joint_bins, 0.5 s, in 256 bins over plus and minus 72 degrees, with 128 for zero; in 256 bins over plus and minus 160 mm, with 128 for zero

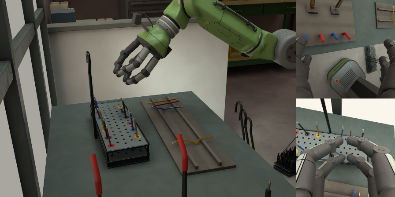R joints 39 -15 71 66 38 -91 98, 556 -524 145, 67 -31 -67, -35 -93 9, 5, tips 18 -11 146, 18 10 146, -18 9 146, -18 -9 146. L joints -2 36 5 90 152 156 -167, 601 38 140, 11 -58 -81, -59 -69 41, 126, tips 18 74 147, 18 -74 147, -18 -74 147, -18 74 147. Torso joints 660. Base. Camera 1067 92 394, -65 -67 -37, -71 70 -3

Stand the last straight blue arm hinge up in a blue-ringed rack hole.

123 167 125 86 141 80 104 16 128 128 128 128 128 128 128 128 128 128 128 128 128 128 128 128 128 128 128 255 128 128 128 128 128 128 128 128 128 128 128 128 128 128 128 128
